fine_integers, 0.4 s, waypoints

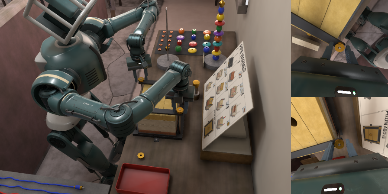R 501 -84 158, 0 1 -100, 100 -8 0, 38. L 294 104 158, 1 0 -100, -95 -33 -1, 38. Base. Camera 572 -861 955, -20 71 -68, 98 19 -9
50053,-8410,15801,-23022,-21341,-103,3775,29378,10448,15819,-25569,18243,-124,3797,0,0,0

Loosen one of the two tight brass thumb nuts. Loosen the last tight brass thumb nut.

50053,-8410,15801,-23022,-21341,-103,1775,29378,10448,15819,-25569,18243,-124,1798,-12,12,0
